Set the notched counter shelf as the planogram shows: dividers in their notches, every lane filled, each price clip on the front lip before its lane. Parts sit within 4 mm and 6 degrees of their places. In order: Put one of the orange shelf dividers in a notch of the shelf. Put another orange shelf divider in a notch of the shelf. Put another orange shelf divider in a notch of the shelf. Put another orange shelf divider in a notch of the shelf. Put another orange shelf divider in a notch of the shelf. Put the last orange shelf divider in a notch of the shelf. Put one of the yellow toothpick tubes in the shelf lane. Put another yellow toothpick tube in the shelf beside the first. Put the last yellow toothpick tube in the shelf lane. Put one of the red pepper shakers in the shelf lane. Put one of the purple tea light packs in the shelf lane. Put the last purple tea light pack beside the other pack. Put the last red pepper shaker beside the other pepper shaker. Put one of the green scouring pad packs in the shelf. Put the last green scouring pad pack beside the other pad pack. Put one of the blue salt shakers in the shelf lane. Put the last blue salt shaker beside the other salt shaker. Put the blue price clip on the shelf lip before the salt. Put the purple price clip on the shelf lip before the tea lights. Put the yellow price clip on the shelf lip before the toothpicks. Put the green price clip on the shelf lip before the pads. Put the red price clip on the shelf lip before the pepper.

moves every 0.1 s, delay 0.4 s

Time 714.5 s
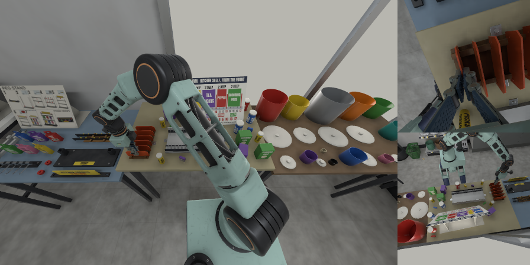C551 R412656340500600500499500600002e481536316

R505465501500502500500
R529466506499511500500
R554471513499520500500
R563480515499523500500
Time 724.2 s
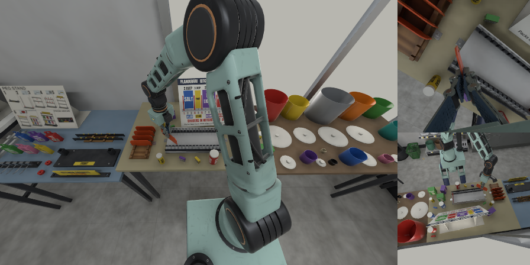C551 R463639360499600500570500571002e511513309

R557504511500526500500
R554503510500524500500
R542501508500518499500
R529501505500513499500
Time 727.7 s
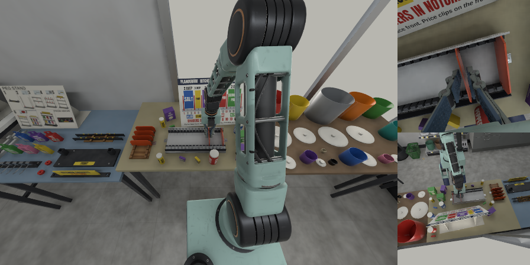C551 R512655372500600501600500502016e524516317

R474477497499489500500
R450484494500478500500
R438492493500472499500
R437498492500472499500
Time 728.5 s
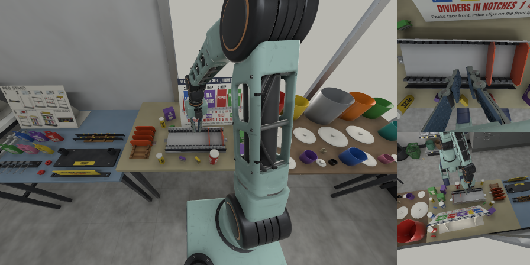C551 R491639369500600501594500534016e520511308

R438505493500472501500
R438505493500472501500
R437506492500472500500
R438507492500472500500
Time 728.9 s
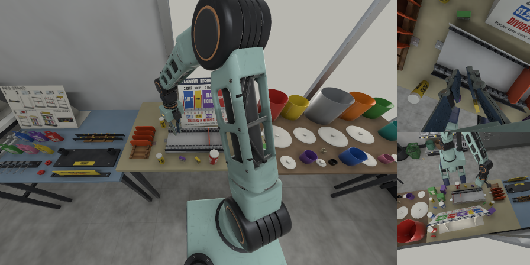C551 R463640365500600500571500570016e510515312

R440507493500473501500
R443506493500475501500
R456505495501481501500
R471504497501487501500
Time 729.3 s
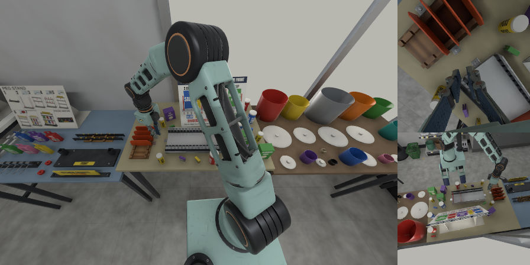C551 R436643361501600500535500594016e498524317

R486502498500494501500
R496501499500498501500
hold
hold
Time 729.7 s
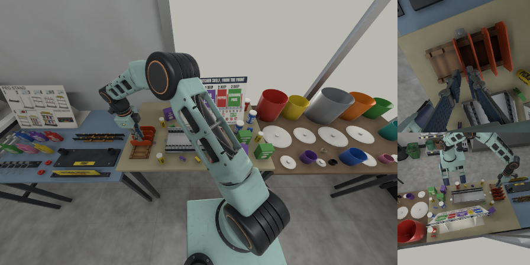C551 R414645358501600500502500600016e485536320

R500511502
R499522503
R499525502
R500519500500500500484
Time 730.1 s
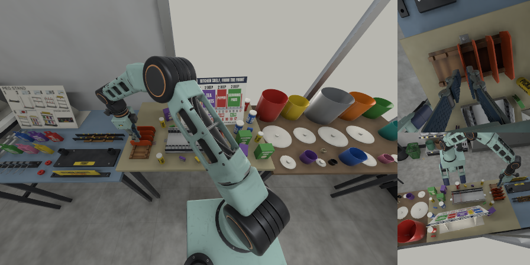C551 R412646357500600500498500600016e483539320

R501510500
R500504500
R500500500
hold
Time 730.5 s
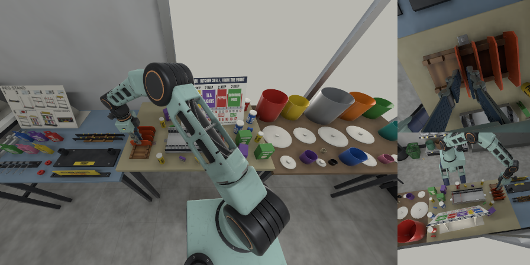C551 R412654358500600500499500600016e481542322

hold
R500498500
R500489500e505496500
R500479500
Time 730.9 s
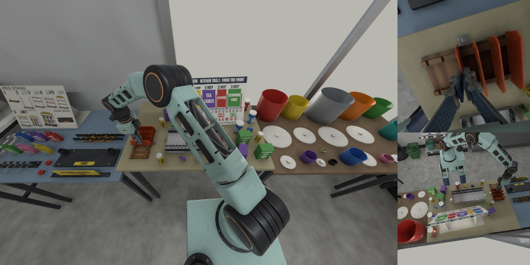C551 R412656358500600500499500600002e481544322

R501473500
R505472501500503500500
R531475504500517500500
R559479507500531500500
R568486508500534500500
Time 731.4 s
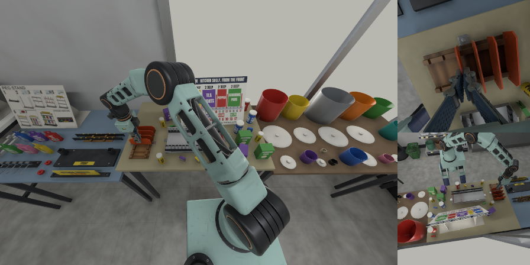C551 R412651358500600500499500600002e483541322

R563493507499532500500
R559498507499532499500
R561499507499532499500
R560501507500532499500
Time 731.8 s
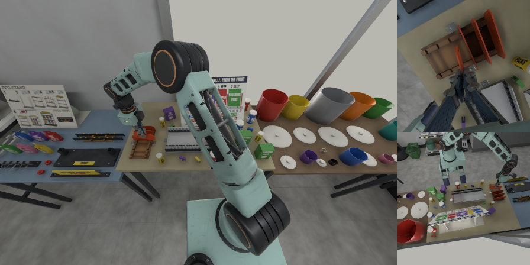C551 R425640360499600501523499597002e492529318

R559503507500531499500
R559503506499531499500
R559504506500531500500
R558505507500530500500
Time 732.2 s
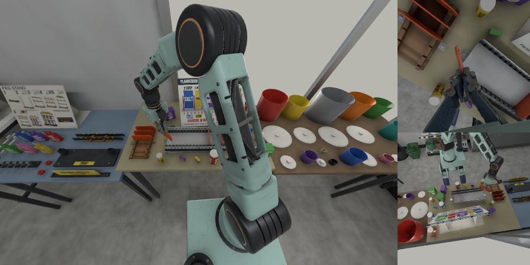C551 R452638364499600500566500575002e505518313

R552505506500528500500
R540504505500522499500
R527502503500514499500
R513501502500507499500
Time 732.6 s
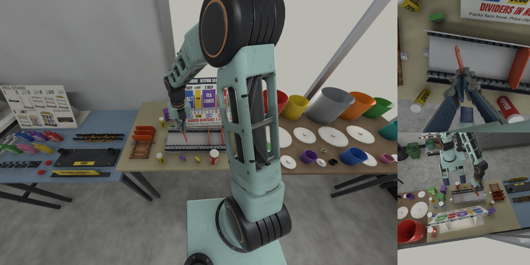C551 R478639367500600500593500536002e514513309

hold
R500500500
hold
R500501500
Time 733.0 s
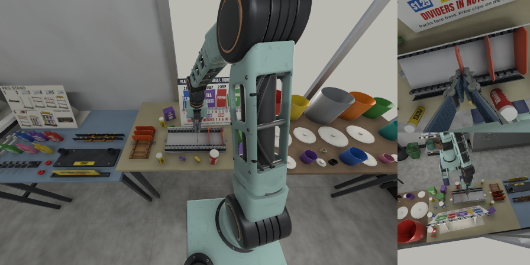C551 R496641370500600500600500503002e519511309

R500508501
R500515502
R500518503
R500516503501500501500
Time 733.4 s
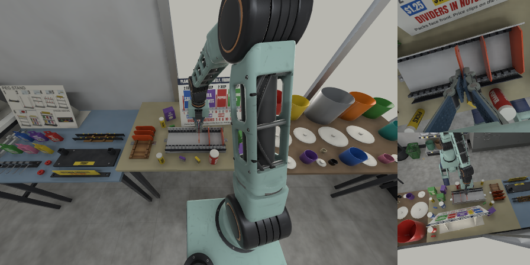C551 R497641370500600500600500502002e519511309

R500515502
R500514502
R500513502
R500511502
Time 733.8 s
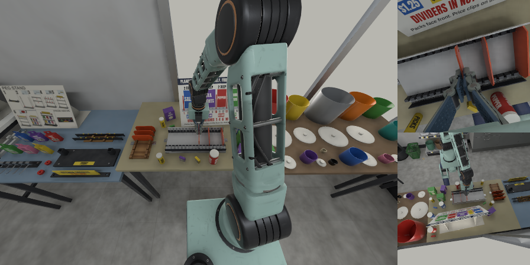C551 R497647371500600500600500502002e519514312

hold
R500502501
hold
hold
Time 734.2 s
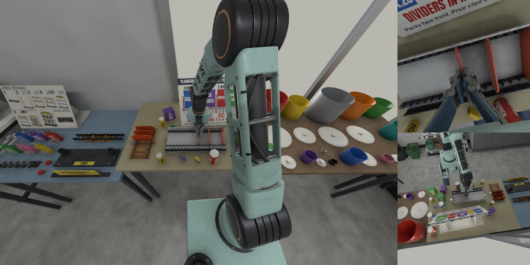C551 R497654371499600500600501502002e518517317

R500502501500500500510
hold
hold
hold
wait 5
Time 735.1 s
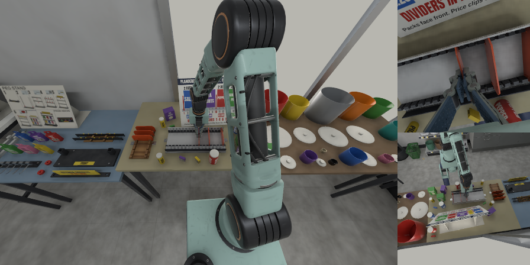C551 R497654371499600500600501502002e518517317

hold
R500491500
R500481500
R500473500
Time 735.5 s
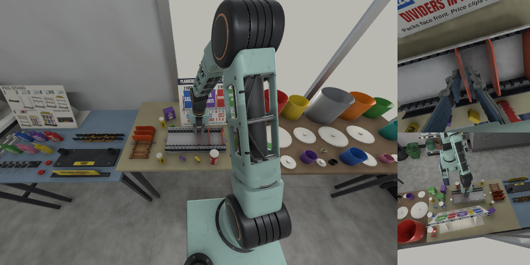C551 R497654371499600500600501502016e518517317

R497472500500499500500
R482476500500491500500
R465482499500481499500
R453490498500475499500
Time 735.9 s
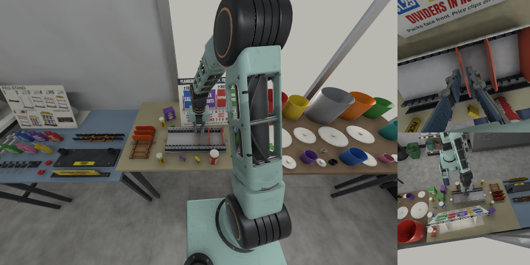C551 R497649371499600501600501502016e518515315

R447496498500472500500
R445501499499471500500
R444503499499471500500
R444504498500471500500
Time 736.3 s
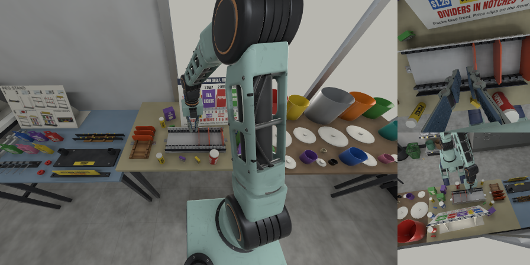C551 R487639371500600501598500521016e518512310

R444504498501470500500
R445505498500471500500
R446506498500472501500
R445506498500471501500
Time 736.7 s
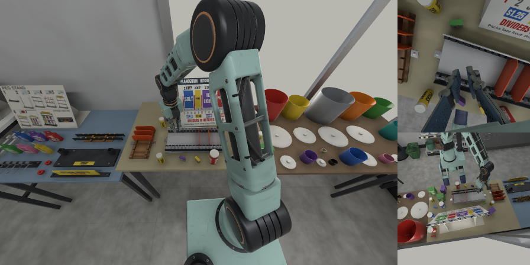C551 R463640369500600500580500560016e510517314

R445506498500471500500
R447507499500472500500
R451507499501474501500
R464505499501481501500
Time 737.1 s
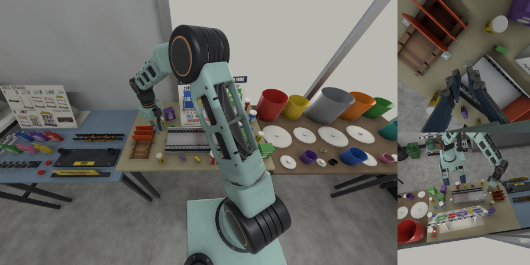C551 R439642368500600500546500589016e499526319

R475503499500487501500
R488502500500494501500
R497501500
hold
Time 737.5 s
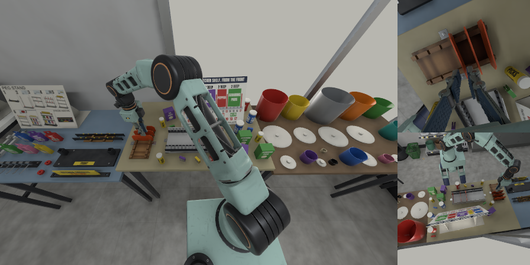C551 R417645367501600500507500600016e486539323

hold
R500511501
R500522502
R500526502
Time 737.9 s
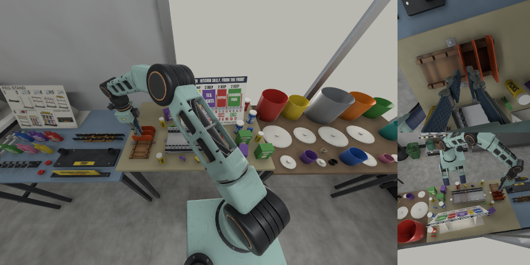C551 R412645366500600500499500600016e482544324

R499520501500500500484
R500511500
R500503500
hold
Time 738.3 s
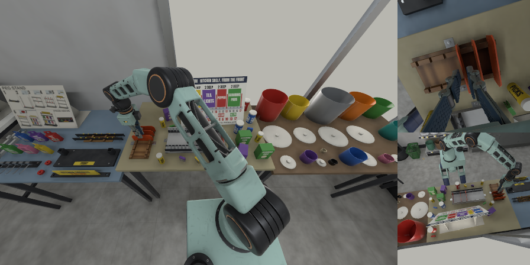C551 R412652367500600500499500600016e482546325

R500498500
R500490500
R500480500
R500473500
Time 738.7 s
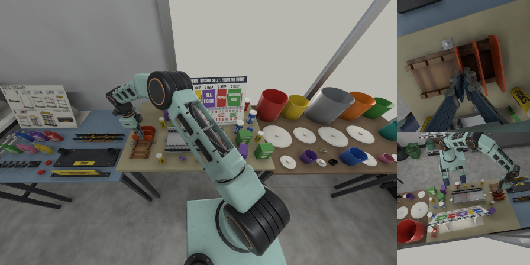C551 R412656367500600500499500600002e480549326

R505473500500503500500
R528474500500519500500
R553478501500536500500
R562483501500542500500e538459489
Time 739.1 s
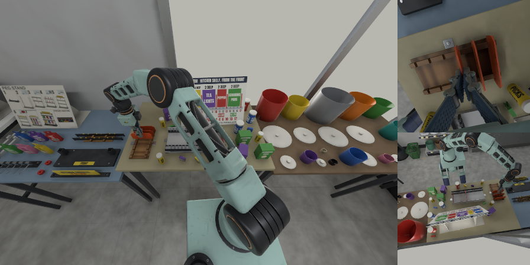C551 R412650367500600500499500600002e481547325

R557490500499539500500e532469489
R555496500499538499500
R554498500499537499500
R553500501500536500500
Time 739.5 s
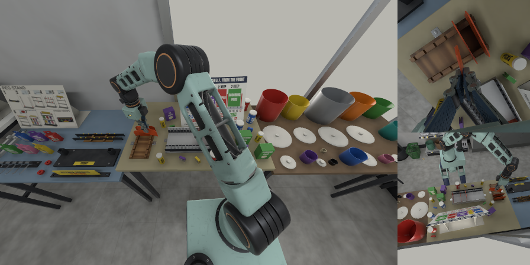C551 R427639368499600501534499594002e490533321

R554503501500537500500
R552506501500536499500
R548508501499533499500
R537507500499525499500
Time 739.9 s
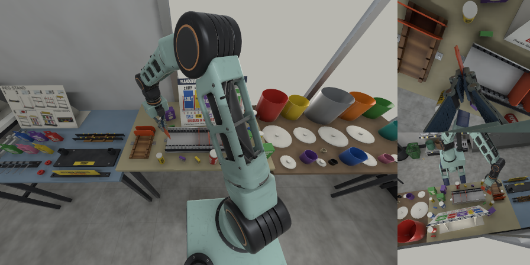C551 R454637368499600500584500554002e505519314

R525506500500517500500
R511504500500508500500
R504501500500502499500
R500500500500500499500
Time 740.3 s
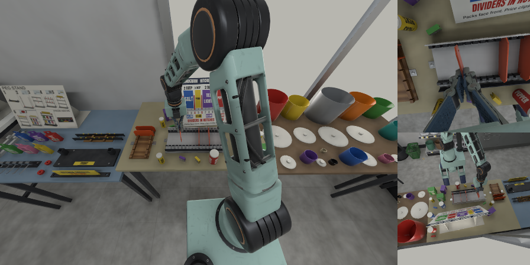C551 R474640369500600500600500509002e511515311

hold
R500501500
R500508501
R499515501501500501500
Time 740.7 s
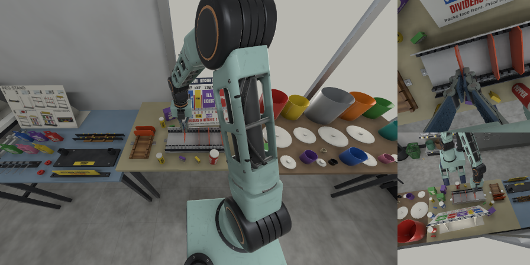C551 R477641369500600500600500502002e511514311

R499518502
R500516503
R500515503
R500514502
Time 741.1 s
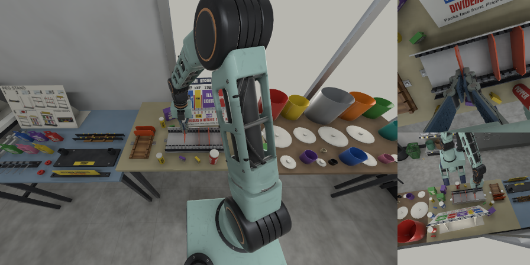C551 R477645370500600500600500502002e511516312

R500512502
R500510501
R500506502
hold
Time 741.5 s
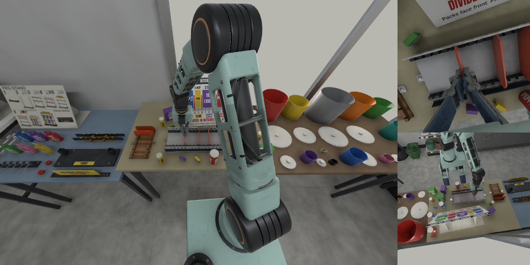C551 R477651370500600500600500502002e509518316

hold
R500501501501500500510
hold
hold
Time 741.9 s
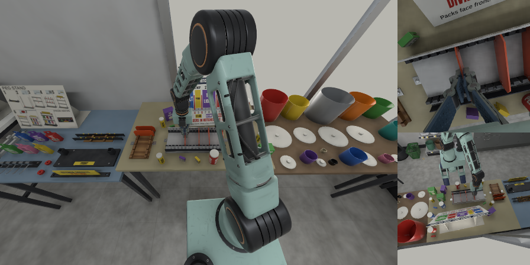C551 R477654370499600500600501502002e508520318

hold
hold
hold
hold
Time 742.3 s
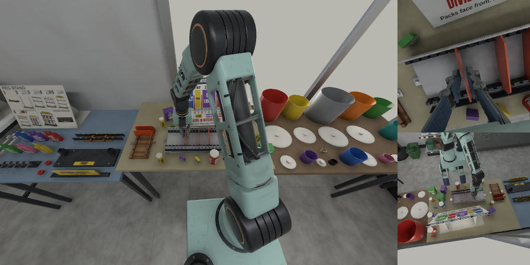C551 R477655370499600500600501502016e508520318

R500489500
R500477500
R500470500
R496472500500498500500
R477477503500484500500
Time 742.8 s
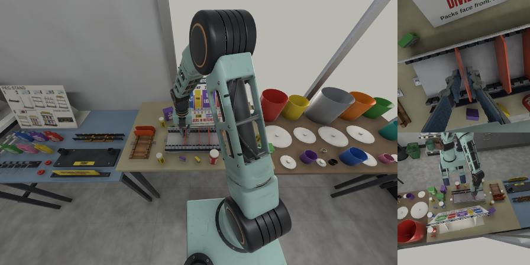C551 R477654370499600501600501502016e508520317

R456484505499470499500
R446494505499463499500
R443500505500461500500
R444504506500461500500
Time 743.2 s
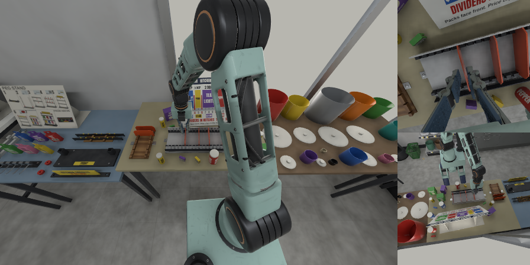C551 R477643370499600501600501503016e511515312

R443506506500461500500
R445508506500462500500
R444508505500461500500
R446509505500463500500
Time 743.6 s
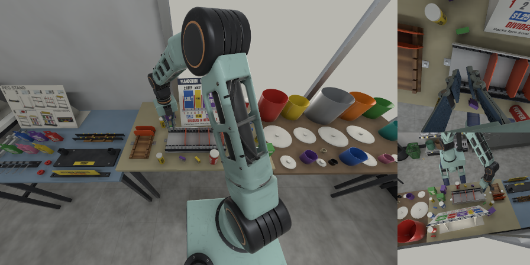C551 R455639372500600500586500552016e504521316

R448509505500465501500
R460507504501473501500
R474505503501481501500
R487502501501490501500
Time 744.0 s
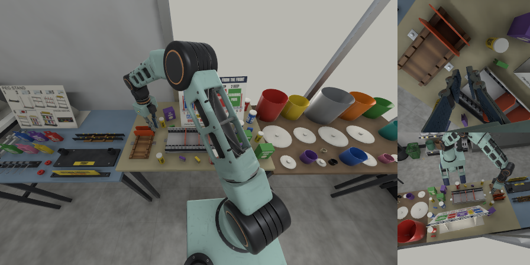C551 R431642374501600499542500591016e493535324

hold
hold
R500499501
hold
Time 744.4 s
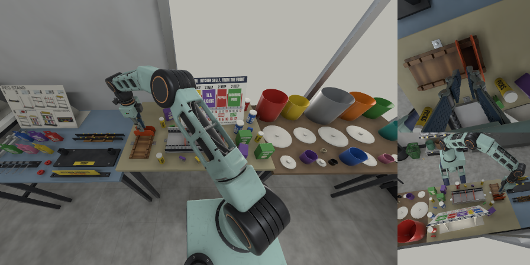C551 R413645375501600499501501600016e482550327

R500502501
R499512501
R498522503
R499524502
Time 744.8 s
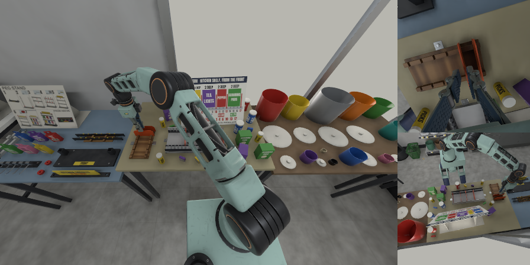C551 R412645375500600500498500600016e481550327

R500520501500500500484
R500511500
hold
hold
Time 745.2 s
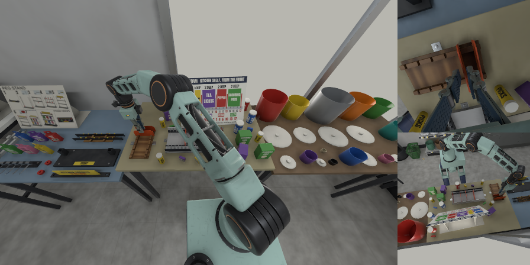C551 R412650376500600500499500600016e480553328

R500498500
R500490500
R500481500
R500477500
